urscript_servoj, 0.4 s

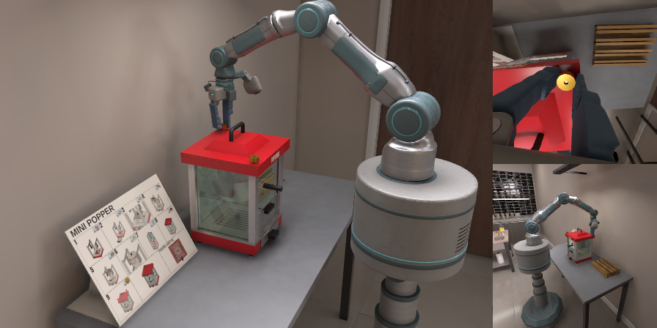R joints -5 47 72 0 61 -167, 700 59 364, 0 -1 -100, -13 -99 1, 28. Torso joints 310. Base. Camera -487 1380 959, 59 -71 -39, -77 -64 0
servoj([-0.0899, 0.8203, 1.2619, -0.0062, 1.0612, -2.9221])
rq_move(174)
set_torso([0.310])
set_base([0.000, 0.000, 0.0000])

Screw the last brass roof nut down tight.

servoj([-0.0973, 0.7995, 1.3036, -0.0017, 1.0383, -2.1693])
rq_move(255)
set_base([0.000, 0.000, 0.0003])
